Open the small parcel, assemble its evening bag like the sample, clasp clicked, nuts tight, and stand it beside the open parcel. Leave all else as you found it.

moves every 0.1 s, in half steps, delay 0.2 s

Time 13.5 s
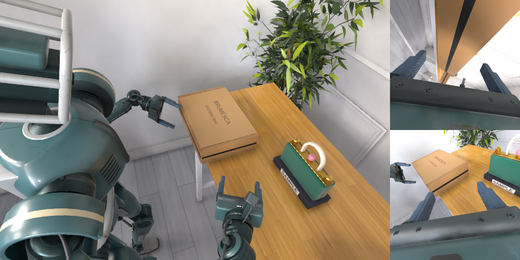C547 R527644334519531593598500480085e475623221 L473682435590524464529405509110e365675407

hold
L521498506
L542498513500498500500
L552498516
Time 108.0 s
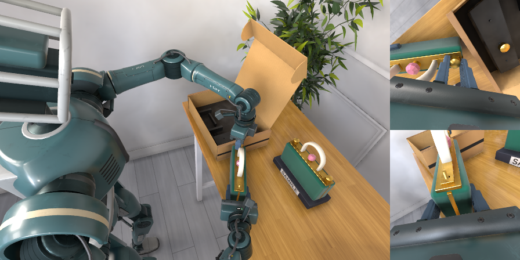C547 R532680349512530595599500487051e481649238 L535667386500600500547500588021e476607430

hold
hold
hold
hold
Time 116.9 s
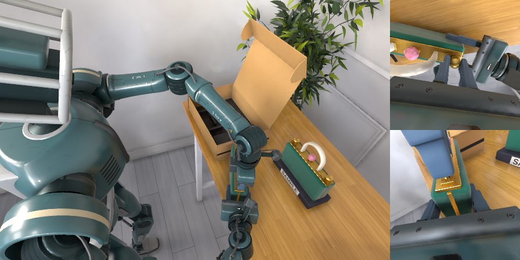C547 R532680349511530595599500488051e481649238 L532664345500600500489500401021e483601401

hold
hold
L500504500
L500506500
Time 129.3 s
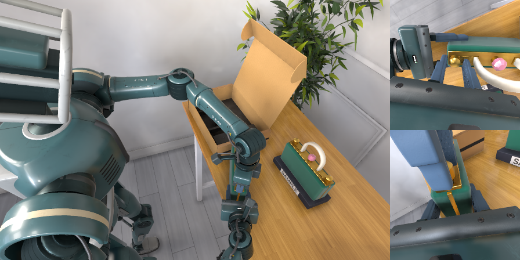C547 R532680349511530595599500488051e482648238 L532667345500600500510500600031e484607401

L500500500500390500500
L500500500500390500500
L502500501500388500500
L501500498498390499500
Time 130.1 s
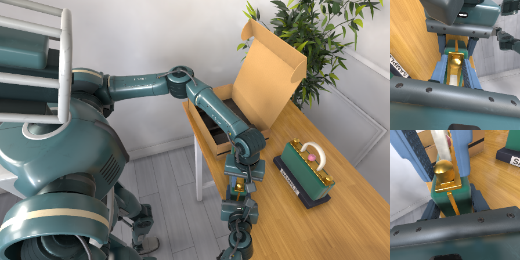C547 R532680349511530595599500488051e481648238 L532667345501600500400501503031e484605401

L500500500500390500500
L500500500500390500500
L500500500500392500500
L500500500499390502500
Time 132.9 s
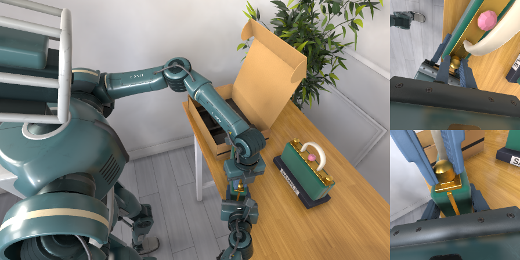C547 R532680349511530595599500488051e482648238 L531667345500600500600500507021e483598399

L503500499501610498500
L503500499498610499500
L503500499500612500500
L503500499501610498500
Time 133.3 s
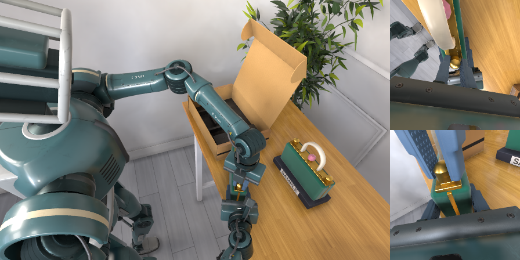C547 R532680349511530595599500488051e482648238 L531667345500600500573500432021e483601400

L502500501499610497500
L502500501498610499500
L502500501500610500500
L502500501501610498500
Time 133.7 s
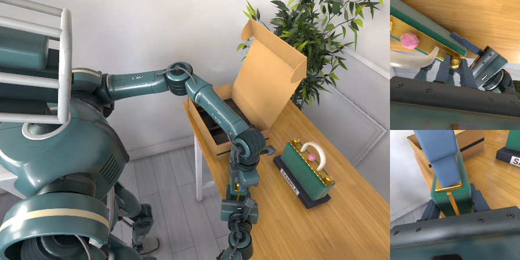C547 R532680349511531595599500488051e482648238 L531667345500600500500500400021e484602401

L502498501501610498500
L504498501501610498500
L504498501501610498500
L504498501501610498500
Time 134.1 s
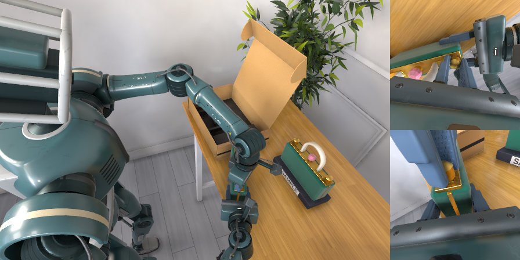C547 R532680349511531595599500488051e482648238 L531667345500600500427500431021e484604401

L504498501501610498500
L504498501501608498500
L504498501501610498500
L504498501501612498500
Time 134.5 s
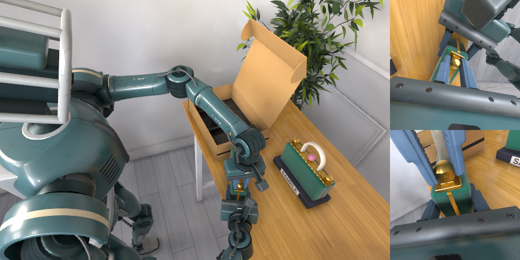C547 R532680349511531595599500488051e482648238 L531667345500600500400500506020e484606401

L506498502501610498500
L506498502501610498500
L506498502501610498500
L506498502501610498500
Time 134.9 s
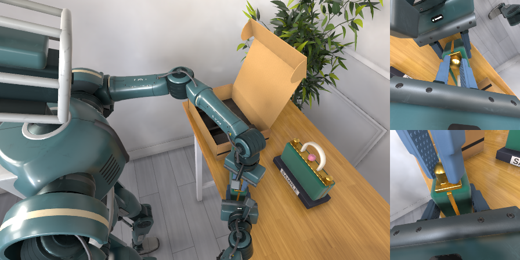C547 R532680349511531595599500488051e482648238 L531667345499600500436500577021e484607401

L506498500499610497500
L506498500499610497500
L504498500501610498500
L504498500501610498500
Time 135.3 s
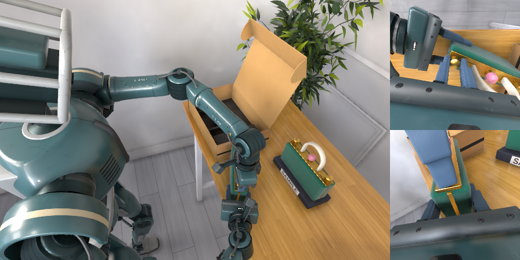C547 R532680349511531595599500488051e482648238 L531667345499600500513500599021e484608402

L504498500501586498500
L504498500499542497500
hold
hold
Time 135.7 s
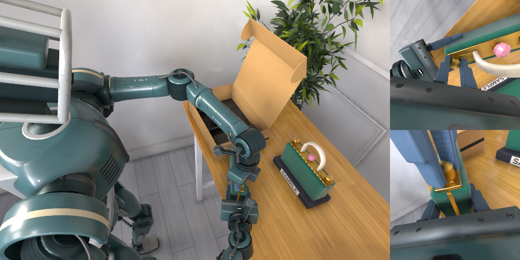C547 R532680349511531595599500488051e482648238 L531667345499600500566500575021e484608402

L504498500501500498511
hold
hold
hold
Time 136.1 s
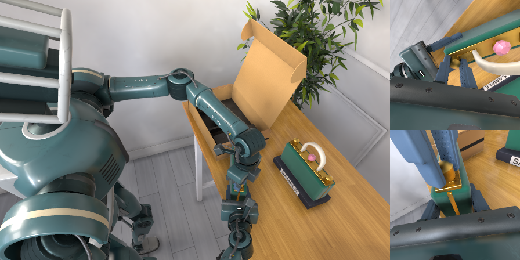C547 R532680349511531595599500488051e482648238 L532667345500600500567500575030e484608402

L500500500500492500500
L500500500500454500500
L500500500499412502500
L500500500499394502500
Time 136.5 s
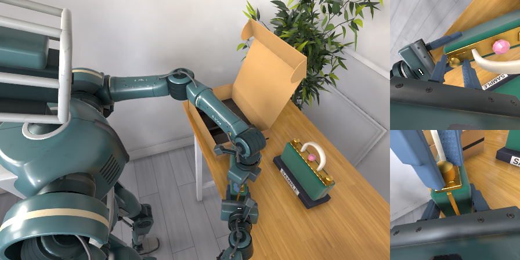C547 R532680349511530595599500488051e482649238 L532667345501600500555500583032e484608402

L500500500500390500500
L501500498500392500500
L500500500500390500500e498488499
L500502500500390500500
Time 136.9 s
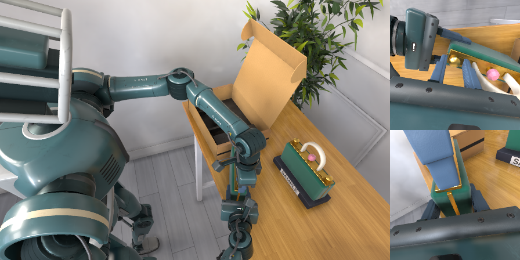C547 R532680349511531595599500488051e482648238 L532667345500600500479500598032e484607401

L500500500497390501500
L502500501497390501500
L502500501500390500500
L501500498500392500500
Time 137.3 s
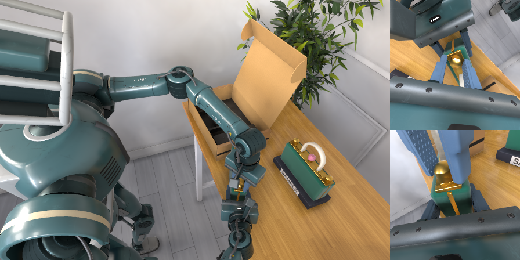C547 R532680349511530595599500488051e482649238 L532667345500600500414500551032e484606401

L500500500500390500500
L499502502499390502500
L500502500499390502500
L501500498500390500500
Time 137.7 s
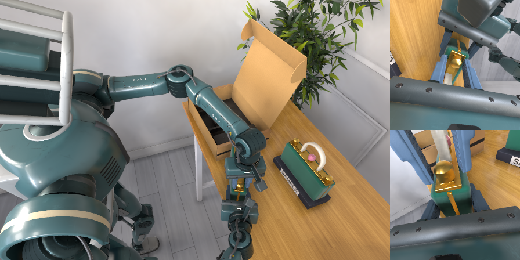C547 R532680349511531595599500488051e482649238 L532667345500600500404500472032e484605401

L501500498500390500500
L500500500500390500500
L500500500500390500500
L500500500500390500500
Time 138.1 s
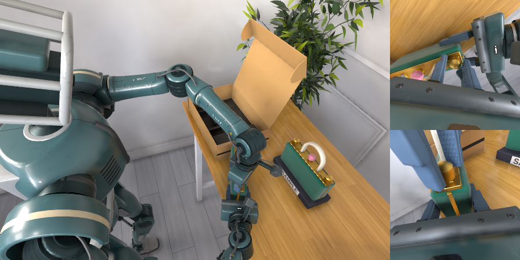C547 R532680349511531595599500488051e482649238 L532667345500600500455500411032e484603401

L500500500500390500500
L500500500500390500500
L500502500500390500500
L500502500499390502500
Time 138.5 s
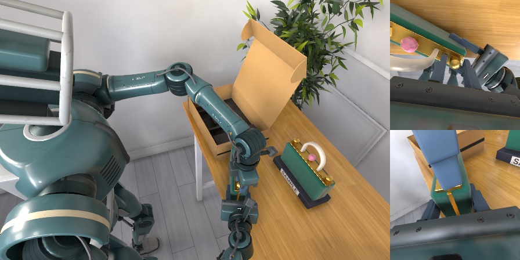C547 R532680349511530595599500489051e482649238 L532667345500600500534500406032e483602400

L500500500499390502500
L500500500500390500500
L500500500500390500500
L500500500500392500500
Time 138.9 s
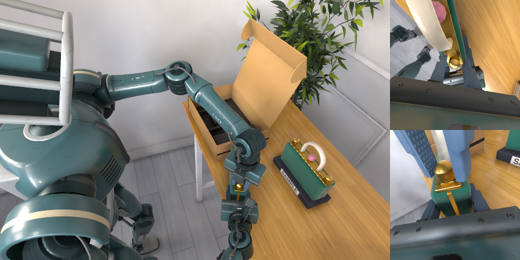C547 R532680349511531595599500489051e482649238 L532667345500600500592500461032e483600400

L500500500500398500500
L500502500500436500500
L500500500500476500500
hold
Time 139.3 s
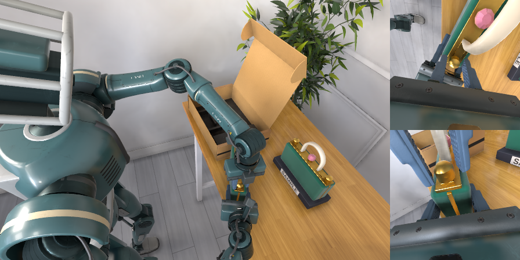C547 R532680349511530595599500489051e482649238 L532667345500600500596500527032e483599399

hold
L501502498500500500469
hold
L502500501
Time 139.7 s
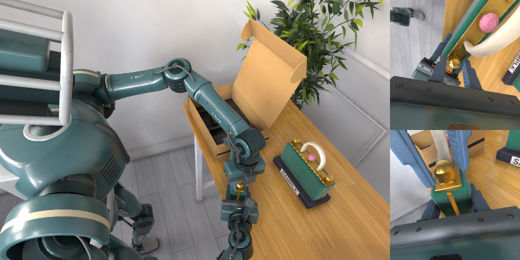C547 R532680349511531595599500489051e482649238 L532667345500600500596499529029e483598399

hold
L504500501500508500500
L504500501500546500500
L504500501500586500500
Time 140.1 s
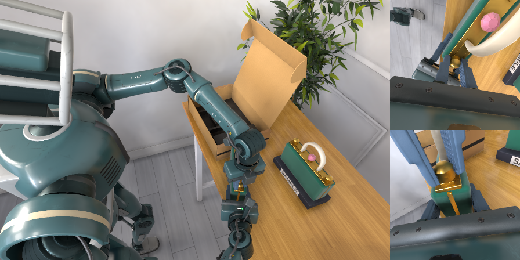C547 R532680349511531595599500488051e482649238 L531667345500600500596500527021e483599399

L504500501500606500500
L504498501501610498500
L504498501501612498500
L504498501501612498500
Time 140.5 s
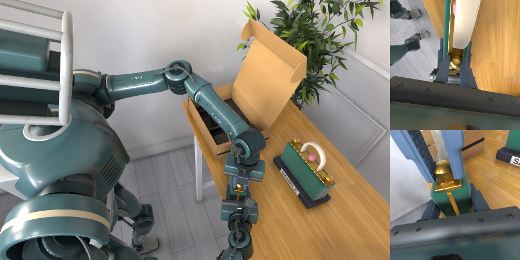C547 R532680349511531595599500488051e482649238 L531667345500600500591500458021e483601400

L504498501499610497500
L504498501499612497500
L504498500501612498500
L504498500501612498500
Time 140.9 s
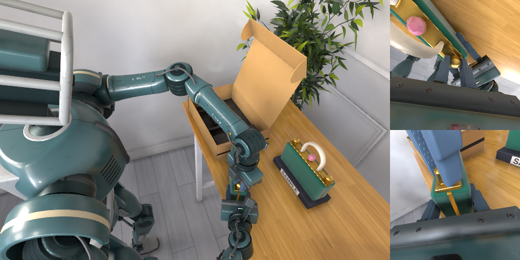C547 R532680349511531595599500488051e482649238 L531667345500600500531500405021e483603401

L504498500500610500500
L504498501500610500500
L504498500499612497500
L504498500499610497500
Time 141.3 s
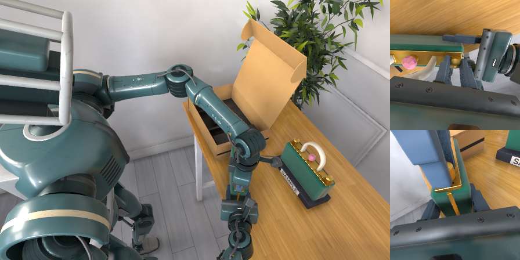C547 R532680349511531595599500488051e482649238 L531667345499600500452500413021e484605401

L504498500499610497500
L504498500501610498500
L504498500501610498500
L504498500501610498500
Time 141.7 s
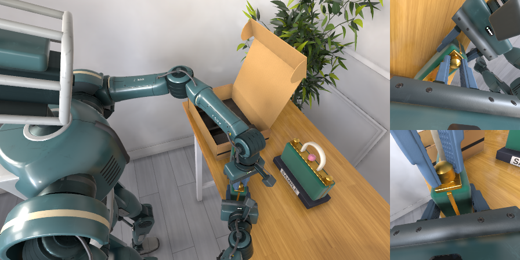C547 R532680349511530595599500488051e482649238 L531667345500600500403500476021e484606401

L504498500499612497500
L504498501498612499500
L504498501501612498500
L504498500501614498500
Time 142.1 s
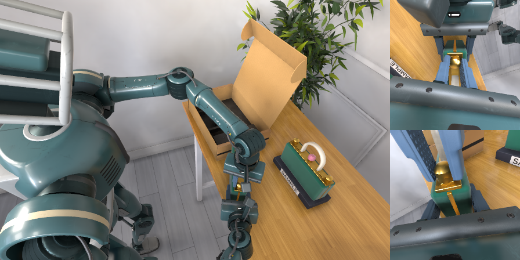C547 R532680349512531594599500488051e482649238 L531667345500600500415500553022e484607402

L503498499501614498500
L501498498500612500500
L501498498500612500500
L500498500501612498500
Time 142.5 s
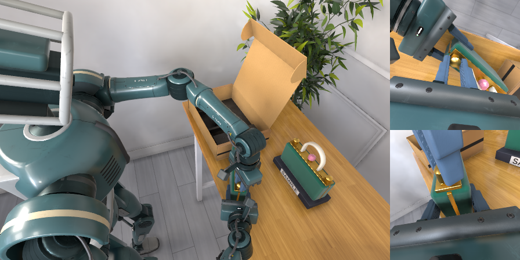C547 R532680349512531594599500487051e482649238 L532667345500600500481500598022e484608402

L500498500501612498500
L499500502500604500500
L501500503502566501500
L501500503502528501500
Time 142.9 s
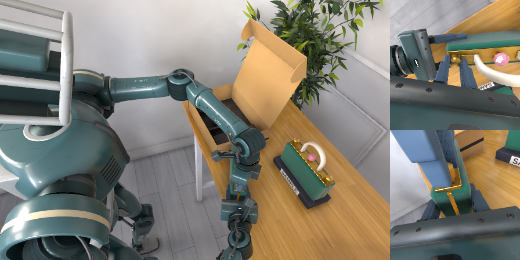C547 R532680349512530594599500488051e482649238 L532667344500600499557500582022e484609402

hold
hold
R498506499502498501533 L501500503501500498524
hold
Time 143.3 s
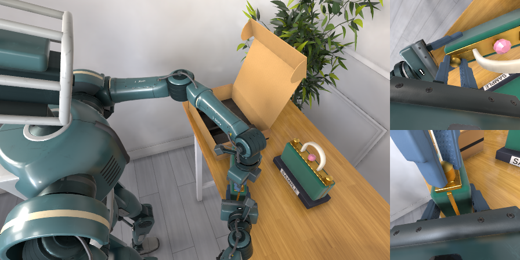C547 R532680349512531594599500488051e482649238 L531667345500600500566500575021e484609401

hold
hold
hold
R500498500
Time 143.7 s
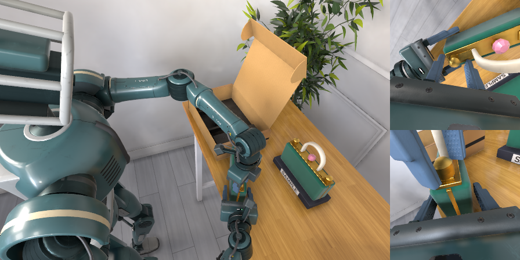C547 R531681349511530595599500489080e481650238 L532667345501600500566500575045e484609402

R499498497 L501496498
R498492484 L501468498497498497500
R496486466 L503440499495496491500
R494484457 L503428499490494483500
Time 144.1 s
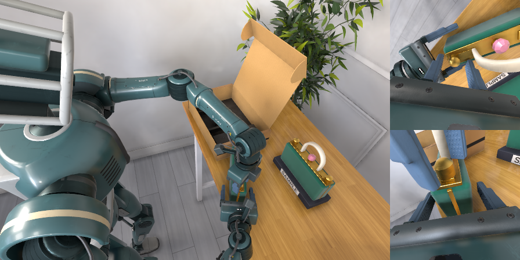C547 R531680348511530595599500489084e481649237 L532664345501600499566499575045e484607402

R493484458 L503432499485492477500
R495484457 L495440502483490472500
R494480455 L484450507483490472500
R492474450 L470460512483490472500e476472570
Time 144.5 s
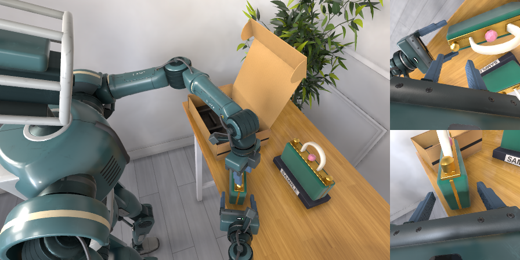C547 R530677339511530595599500489084e476646230 L532650345518598491561496579045e482600412

R493468448 L457468515483490472500e474480571
R494466446 L451474519483490472500e471484568
R494466450 L450476519483490472500e470490565
R495478468 L449476521483490472500
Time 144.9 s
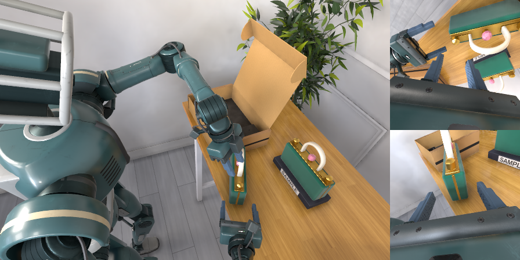C547 R529670327511530595599500489084e471640223 L524642347540590482553493584045e476595427

L452478518484492474500
L470488512489496485500
L490496503496498494500
hold
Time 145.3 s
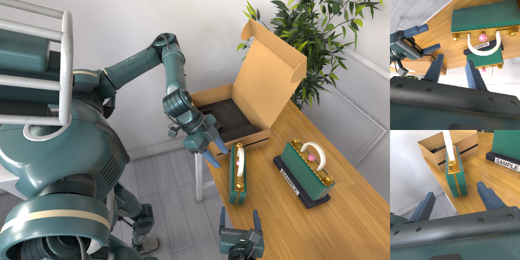C547 R528668323511530595599500489084e469637220 L514638351557579476547492588045e470595437

hold
hold
hold
hold
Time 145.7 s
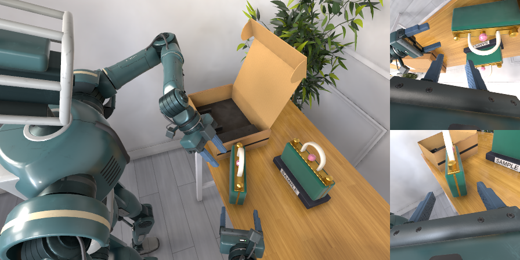C547 R528668323511530595599500489084e469637220 L514638351558578476547492588045e470595437

hold
hold
hold
hold
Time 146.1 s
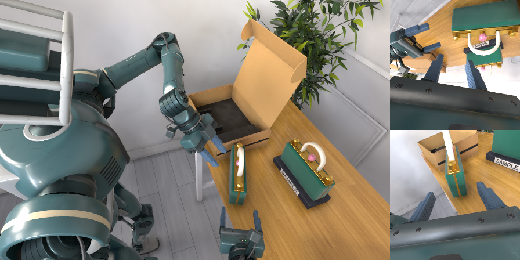C547 R528668323511530595599500489084e469637220 L514638351557578476547492588045e470595437

hold
hold
hold
hold
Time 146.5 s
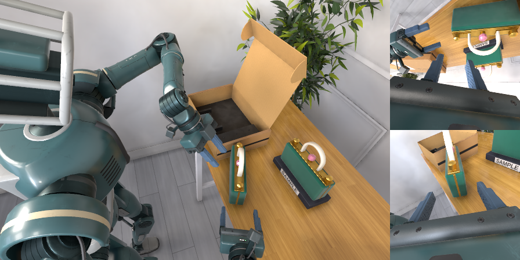C547 R528668323511530595599500489084e469637220 L514638351557578477547492588045e470595437

done
